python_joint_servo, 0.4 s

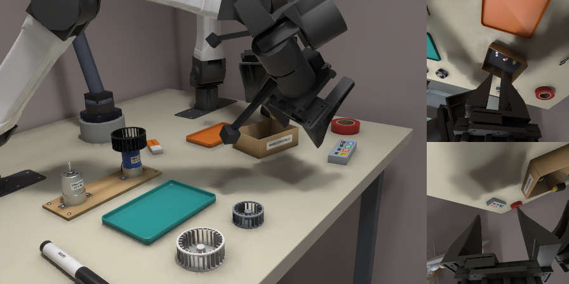R joints 34 42 63 43 56 -26, 460 62 79, 5 70 -71, -94 27 19, 75. L joints 26 6 103 62 84 23, 313 137 103, 10 -18 -98, 6 98 -17, 18. Camera 772 -553 325, -59 72 -36, 78 62 -4
right.servo_j([0.590, 0.735, 1.108, 0.749, 0.983, -0.458])
right.gripper.move(0.075)
left.servo_j([0.450, 0.097, 1.793, 1.080, 1.458, 0.409])
left.gripper.move(0.018)

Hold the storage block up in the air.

right.servo_j([0.652, 0.945, 0.814, 0.850, 0.998, -0.714])
